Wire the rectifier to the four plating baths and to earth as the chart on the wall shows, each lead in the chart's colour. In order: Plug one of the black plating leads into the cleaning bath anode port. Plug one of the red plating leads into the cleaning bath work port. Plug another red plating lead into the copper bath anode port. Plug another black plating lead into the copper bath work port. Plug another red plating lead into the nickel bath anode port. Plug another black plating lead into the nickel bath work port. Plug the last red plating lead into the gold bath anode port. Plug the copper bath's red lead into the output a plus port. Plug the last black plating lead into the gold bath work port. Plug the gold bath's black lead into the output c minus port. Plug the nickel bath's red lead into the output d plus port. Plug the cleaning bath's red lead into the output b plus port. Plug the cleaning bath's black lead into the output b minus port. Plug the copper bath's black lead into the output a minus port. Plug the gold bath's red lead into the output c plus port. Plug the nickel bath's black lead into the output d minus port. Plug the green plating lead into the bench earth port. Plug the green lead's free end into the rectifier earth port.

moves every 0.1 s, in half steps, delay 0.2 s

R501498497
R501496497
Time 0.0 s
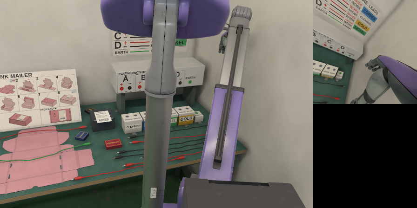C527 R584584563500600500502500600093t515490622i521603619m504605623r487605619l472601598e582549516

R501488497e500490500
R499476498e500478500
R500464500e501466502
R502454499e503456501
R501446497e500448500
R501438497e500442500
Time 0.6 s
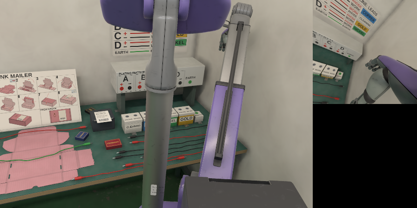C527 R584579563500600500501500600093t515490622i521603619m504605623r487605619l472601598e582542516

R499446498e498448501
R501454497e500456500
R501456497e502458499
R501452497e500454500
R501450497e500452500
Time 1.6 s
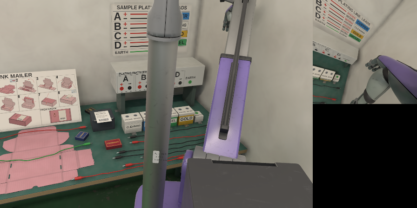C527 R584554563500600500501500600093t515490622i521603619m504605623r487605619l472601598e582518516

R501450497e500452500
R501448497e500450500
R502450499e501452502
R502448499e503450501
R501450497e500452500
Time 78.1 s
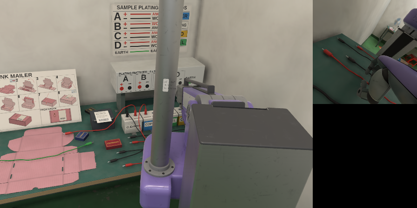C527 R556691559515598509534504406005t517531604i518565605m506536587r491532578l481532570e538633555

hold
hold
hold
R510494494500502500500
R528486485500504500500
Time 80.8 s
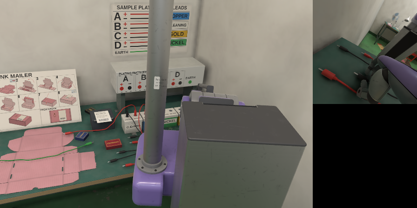C527 R579698550516598510525506403005t517531604i518565605m506536587r491532578l481532570e558638548

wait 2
Rt500503501i500497500
Rt500505500i500496499
Ri500496499
Ri501496500
Rt500502500i501496499
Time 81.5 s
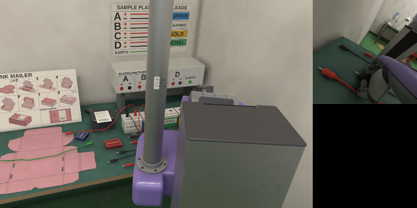C527 R579699550516598510525506403000t517534604i518562604m506536587r491532578l481532570e558639548

Rt500500499
Rt501508494i501491494m500499497r501499496l501500498
Rt502516490i503485490m500498496l502499496
R502496499t503517489i504485489m500498496r500499496
R501490497t503518489i504483488m500498496r500499496l502500496
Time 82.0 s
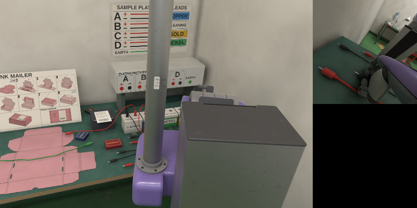C527 R579699550516598511525506403000t517536603i519558603m506536585r491532576l482532569e558639548

R499476498t503520488i504484489m500498496r500499496l502500496
R496456495m500499496r500499496
R484438491501498504500m500499496r500499496l501499496
R467428481505496507500t502519486m500499496r500499496l500499496
R443428469509494512500m500499496r500499496
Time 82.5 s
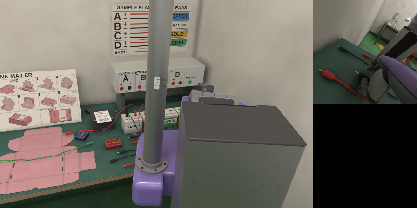C527 R578693550515598511525507403000t518537604i519557603m507533579r492530571l483531563e557632546

R419434458514494520500m500499496r500499496l500500498
R401446461519496531500m500499496r500500496l501501498
R391454474524500540500
R390460493528506549500t502519486m500500497r500500496
R394464515531514557500
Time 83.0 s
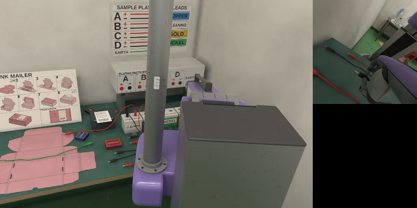C527 R560678542499598522526521406000t518537604i519557603m507531573r492529566l483531558e548615531

R402466534531520563500
R412472549530526566500m500501498
R421474557528530566500
R429476555524534568500
R434474551520536567500
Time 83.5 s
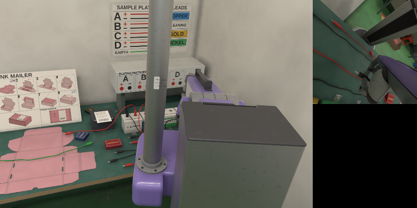C527 R534669549462580547495549413000t518537604i519557603m507532570r492529564l483531557e551609525

R442476549517538566500
R442474549515540565500
R443474546513542566500
R444472550508542565500
R448472553506542564500
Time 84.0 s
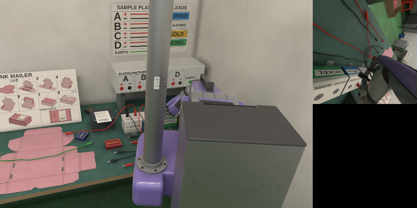C527 R517662563447546571444544430000t518537604i519557603m507532570r492529564l483531557e555618522

R453476557502540561500
R459480555500536554500
R469484548500530543500
R478488538500522532500
R488494524499514520500t503519485i504484490
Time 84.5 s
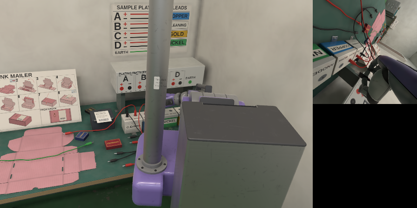C527 R505655576458521588411510455000t517537604i519557603m507532570r492529564l483531557e549629522

hold
hold
R502500499503500501500
hold
hold
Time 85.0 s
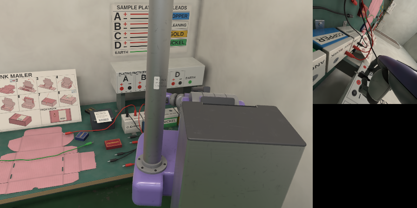C527 R503654580463517591407499462000t518537604i519557603m507532570r492529564l483531557e547632523

R502498499
hold
hold
R502514499
R502530499t503520484
R502550499
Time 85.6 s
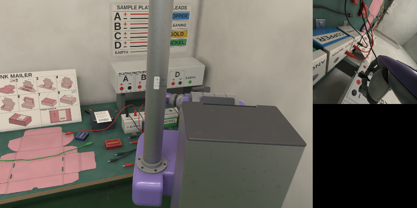C527 R503655581463516591407499462000t518537604i519557603m507532570r492529564l483531557e547632523

R504560499499500498500
R504554499
R502538499
R501526497
R501518497
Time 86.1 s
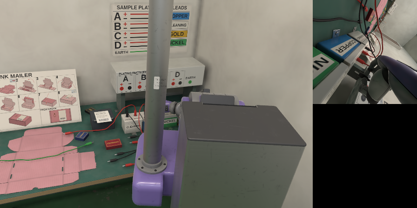C527 R504667581463516591407499462000t518537604i519557603m507532570r492529564l483531557e548643524

R502514499
R500508500
R500504500
hold
R502502499
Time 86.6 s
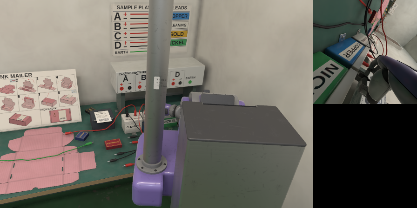C527 R504670581463517591407500462000t518537604i519557604m507532570r492529564l483531557e547645524

hold
hold
R502504499499500503500t503521482i504483489
R502510499498500505500t503521481i504483488
R502514499497500508500
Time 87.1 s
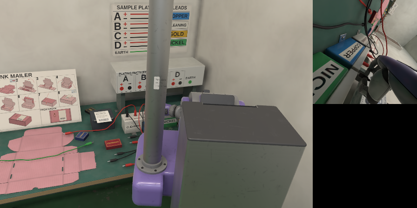C527 R504670580463517591407499462000t517537604i519557604m507532570r492529564l483531557e547646524

R502514499497500510500
R502514499497500510500
R501516502497500508500
R501518502497500508500
R501518502497500508500
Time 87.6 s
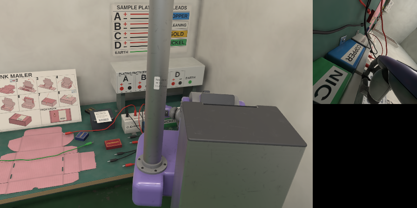C527 R504672580462517591408491462000t515538604i519558604m507532570r492529564l483531557e548650525

hold
R500512500499500503500t506519484i505481484
hold
hold
hold
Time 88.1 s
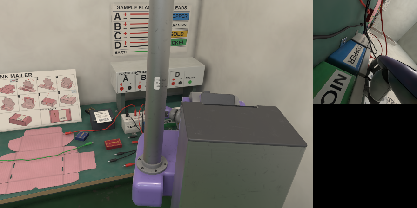C527 R504674580461517590408487462000t514538604i519558604m507532570r492529564l483531557e549652525

R501508502t503511493i502489493r500500499
R500506500t501500500i500500501r500500501l501500500
R500502500t500499500i499501500r499500500l499500500
R501496502t501499500r500500499l499500500
R501492502t501499499i499502500r500500499l500500501
R500492500t501498500i499502501l501500500
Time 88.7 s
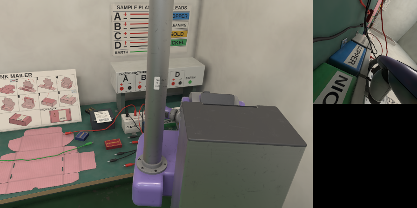C527 R504674580461517590408487462000t512537605i520558604m507532570r492529565l483531556e549652525

R501494497t501495500i499505502m500500501r500500501l501500501
R502496495t501492501i498507501m500500503r499501507l500500506
R505494490t503494501i499505501m500502511r499501506l500500505
R509490484t503498499i500502500m500501507l500501509
R517484472501498497500m500503511r500501503l500501505
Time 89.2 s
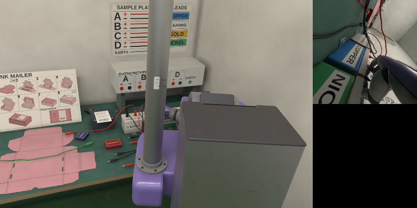C527 R504673580461517590408487462003t514530605i518565605m507532572r492529568l483531560e549651524

R528480461502496493500r500501503
R547482450502490482500t501501500m499502507r500501503l500501502
R564488443502484471500r500501503l500501502
R584496439502476456500m500501503r500501503l500501502
R597504441502470444500l500501502
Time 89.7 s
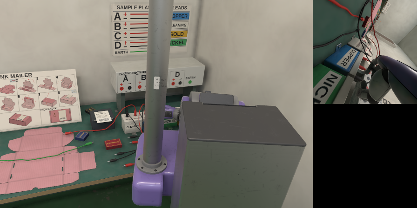C527 R511670571458519589409495459006t517530604i518566605m506535585r492531574l482532566e556643517

R606512446499466436500r500500502l500500504
R605516450494464434500
R604516453491462433500l500500502
R603514456486462432500l500500501
R598512455482464432500
